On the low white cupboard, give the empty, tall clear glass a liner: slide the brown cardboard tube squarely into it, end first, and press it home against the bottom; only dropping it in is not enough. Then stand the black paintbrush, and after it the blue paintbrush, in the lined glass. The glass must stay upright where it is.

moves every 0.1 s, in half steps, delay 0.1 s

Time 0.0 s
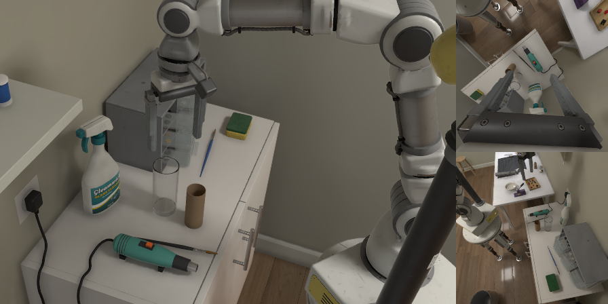C539 R485655444500600500415500447080e569586434

hold
R501508507
R506520517
R509542534
R513562549
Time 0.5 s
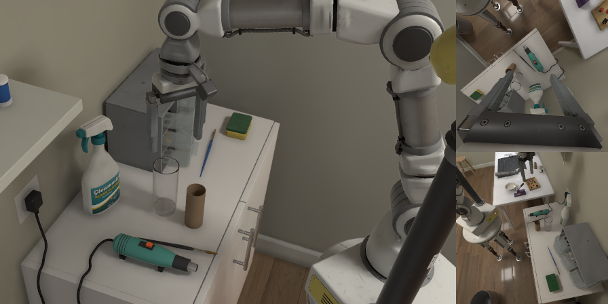C539 R485659447500600500415500447080e569585434

R518578565
R520584571
R521588573
R521590573
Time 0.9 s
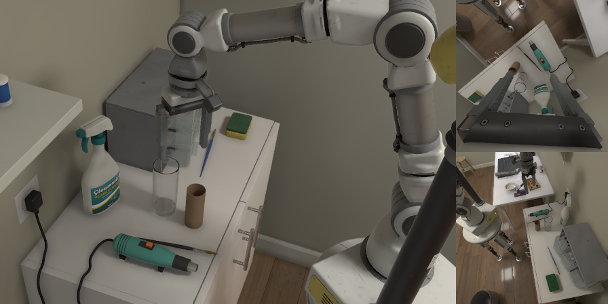C539 R489675460500600500415500447080e568586438

R519590572
R520592571500500500472
R519594569
R518594565500500500460
